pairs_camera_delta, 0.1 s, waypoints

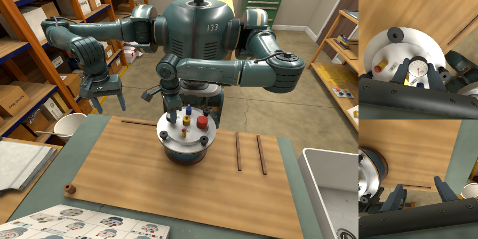R -241 -40 596, 1 68 73, -99 13 -10, 70. L -30 -13 646, 0 68 73, -31 -70 65, 40. Base. Camera 676, -1 -68 -74

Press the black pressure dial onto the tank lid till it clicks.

R: position x=+0 y=+0 z=+0 rotation rx=+0.5 ry=-0.1 rz=+0.3 | L: position x=+0 y=+12 z=+14 rotation rx=-0.2 ry=+0.5 rz=-0.2 grip=-10 | base forward=+0 left=+0 turn_left=+0.0
